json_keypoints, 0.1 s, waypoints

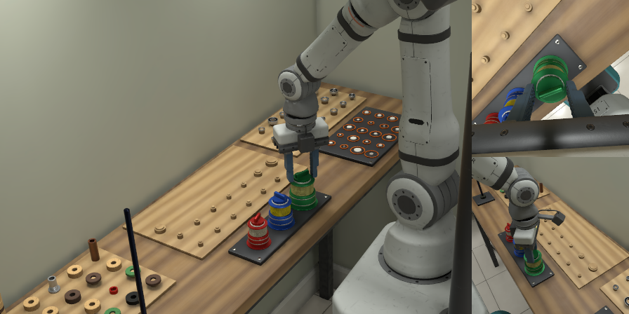R 358 -60 88, 0 0 -100, -68 -73 0, 43. Camera -362 1234 994, 49 -71 -50, -84 -53 -7
{"arm": {"points": [357.7, -60.1, 207.6, 379.9, -37.1, 87.6, 336.7, -83.3, 87.5]}}

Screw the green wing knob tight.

{"arm": {"points": [357.5, -60.0, 206.7, 376.4, -40.7, 86.8, 339.9, -79.5, 86.7]}}
